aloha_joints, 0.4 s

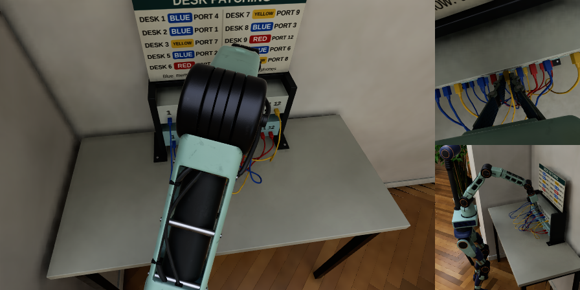R joints 22 34 12 84 0 44 -22, 659 -121 216, 32 5 -95, 15 -99 0, 13. Torso joints 402. Base. Camera 22 -75 820, 64 -1 -77, 1 -100 2
[0.385, 0.601, 0.207, 1.469, 0.003, 0.769, -0.383, 0.09, 0.402, 0.000, 0.000, 0.000]

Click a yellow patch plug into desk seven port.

[0.387, 0.601, 0.208, 1.466, 0.004, 0.782, -0.384, 0.17, 0.402, 0.000, 0.000, 0.000]
